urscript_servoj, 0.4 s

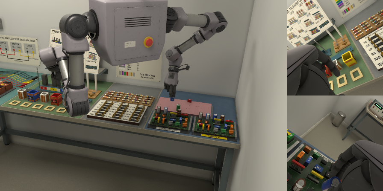R joints -55 87 129 91 -56 -107, 137 -387 142, 0 -4 -100, -69 72 -3, 15, tips 10 27 125, 21 55 121, 5 60 122, -12 43 55, -28 40 51. L joints -8 3 138 22 -98 -24, 370 216 236, 0 0 -100, -82 57 0, 22, tips 15 -21 124, 23 -72 125, 5 -44 74, -11 -40 66, -27 -38 59. Torso joints 608. Base. Camera -1070 568 844, 77 -48 -42, -51 -86 3
servoj([-0.9521, 1.5183, 2.2519, 1.5848, -0.9836, -1.8632]) # right
rq_move(214) # right
set_thumb([0.010, 0.027, 0.125]) # right
set_index([0.021, 0.055, 0.121]) # right
set_middle([0.005, 0.060, 0.122]) # right
set_ring([-0.012, 0.043, 0.055]) # right
set_little([-0.028, 0.040, 0.051]) # right
servoj([-0.1376, 0.0440, 2.4136, 0.3870, -1.7022, -0.4258]) # left
rq_move(198) # left
set_thumb([0.015, -0.021, 0.124]) # left
set_index([0.023, -0.072, 0.125]) # left
set_middle([0.005, -0.044, 0.074]) # left
set_ring([-0.011, -0.040, 0.066]) # left
set_little([-0.027, -0.038, 0.059]) # left
set_torso([0.608])
set_base([0.000, 0.000, 0.0000])

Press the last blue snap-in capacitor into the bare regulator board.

servoj([-0.7277, 1.0942, 2.1753, 1.3897, -1.4041, -1.9154]) # right
rq_move(253) # right
set_thumb([0.018, 0.067, 0.108]) # right
set_index([0.020, 0.039, 0.113]) # right
set_middle([0.005, 0.041, 0.111]) # right
set_ring([-0.012, 0.043, 0.056]) # right
set_little([-0.027, 0.039, 0.051]) # right
servoj([-0.1378, 0.0420, 2.4136, 0.3858, -1.7028, -0.4270]) # left
rq_move(197) # left
set_thumb([0.015, -0.020, 0.124]) # left
set_index([0.022, -0.071, 0.125]) # left
set_middle([0.005, -0.044, 0.073]) # left
set_base([0.000, 0.000, 0.0004])
